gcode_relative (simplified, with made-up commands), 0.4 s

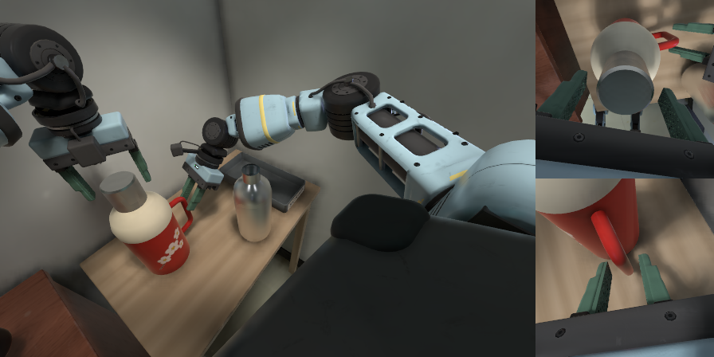R 596 -144 121, 1 66 -76, 100 0 1, 33. L 569 -37 287, 0 0 -100, -21 -98 0, 84. Base. Camera 177 -55 566, 53 -49 -70, -68 -73 0

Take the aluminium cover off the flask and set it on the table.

T1 G91 G1 X-0.1 Y12.4 Z-13.3
T2 G91 G1 X-0.7 Y0.0 Z-22.3 A0.0 B0.0 C0.0 S75.7
